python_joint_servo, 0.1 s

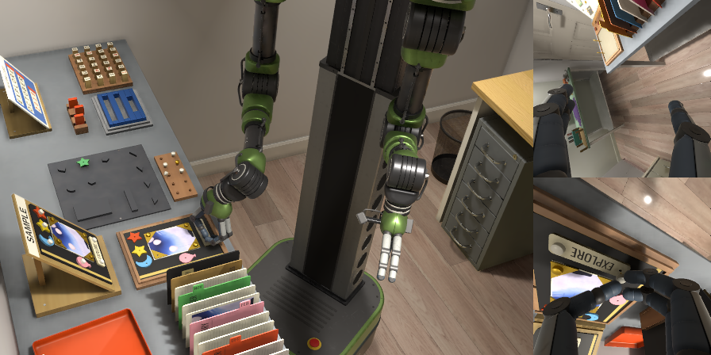R joints -33 -7 94 -43 -95 -55, 429 -113 26, 30 0 -95, -6 100 -2, 1, tips 0 -10 129, 12 11 131, -12 7 130. L joints 26 -18 138 0 -110 -1, 404 374 240, 69 32 -65, -59 -28 -76, 126, tips 0 75 145, 12 -74 147, -12 -74 147. Torso joints 740. Base. Camera 1414 688 1434, -62 -40 -68, -60 80 8
right.servo_j([-0.572, -0.131, 1.647, -0.756, -1.651, -0.953])
right.gripper.move(0.001)
right.move_thumb(0.000, -0.010, 0.129)
right.move_index(0.012, 0.011, 0.131)
right.move_middle(-0.012, 0.007, 0.130)
left.servo_j([0.449, -0.321, 2.409, 0.006, -1.923, -0.012])
left.gripper.move(0.126)
left.move_thumb(0.000, 0.075, 0.145)
left.move_index(0.012, -0.074, 0.147)
left.move_middle(-0.012, -0.074, 0.147)
torso.move(0.740)
base.move(0.000, 0.000, 0.000)

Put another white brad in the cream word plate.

right.servo_j([-0.573, -0.129, 1.638, -0.756, -1.646, -0.948])
right.gripper.move(0.000)
right.move_thumb(0.000, -0.008, 0.127)
right.move_index(0.012, 0.008, 0.129)
